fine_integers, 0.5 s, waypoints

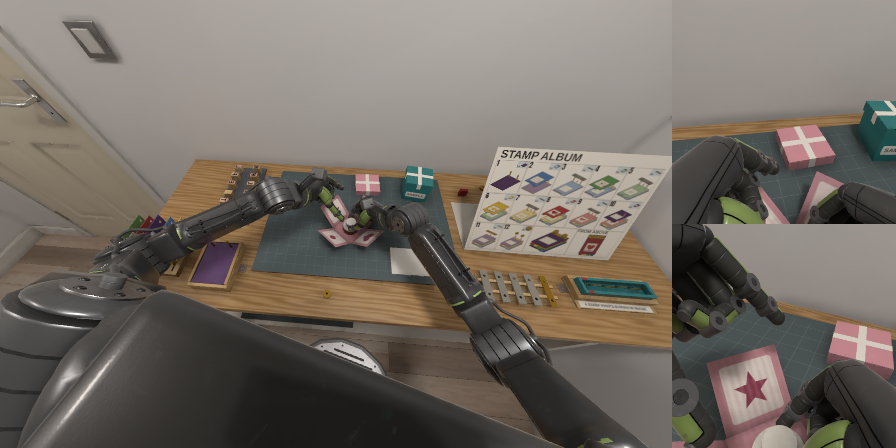R 487 112 48, -18 51 -84, 94 33 0, 14, tips 15 26 124, 15 67 125, 6 45 63, -10 43 56, -22 41 51. L 492 150 123, 21 -62 -76, -95 -31 0, 69, tips 15 9 124, 15 -104 124, 7 -44 74, -10 -40 66, -22 -39 60. Base. Head 19 55. Camera 90 26 614, 54 19 -82, 33 -95 0
48684,11153,4756,-15241,-21498,-4479,1440,1537,2644,12380,1539,6678,12510,649,4490,6265,-989,4313,5617,-2175,4142,5132,49203,14997,12347,21174,-15325,7906,6857,1519,948,12362,1502,-10417,12420,661,-4400,7405,-971,-4031,6607,-2158,-3920,5978,0,0,0,3327,9598

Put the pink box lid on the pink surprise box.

48835,9853,8068,-15819,-20813,-5151,2703,1526,1753,12385,1524,7565,12513,649,4423,6960,-986,4139,6143,-2177,3982,5592,60153,13231,13486,21861,-15864,6884,7106,1526,1183,12280,1512,-10596,12348,662,-4402,7417,-975,-4035,6685,-2144,-3929,5978,3,-2,-3,3323,9598
